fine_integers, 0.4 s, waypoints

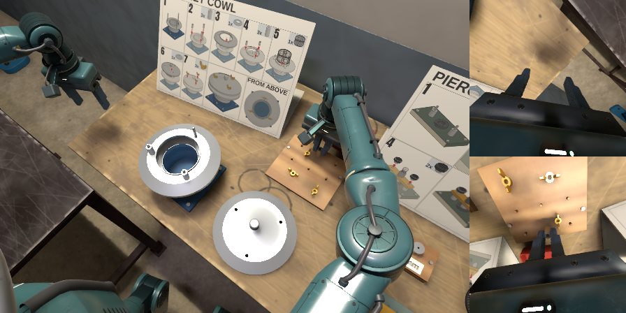R 626 -246 44, 0 0 -100, 26 97 0, 13. L 508 342 119, -1 0 -100, -17 99 0, 68. Base. Camera 205 -221 690, 43 23 -87, 38 -92 -5
62638,-24632,4403,-4120,-31105,26,1256,50841,34190,11862,2612,-31231,-36,6791,0,0,0

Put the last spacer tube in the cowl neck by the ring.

58085,-12929,13734,-4123,-31125,19,854,50831,34192,11871,2612,-31234,-35,6791,0,0,0
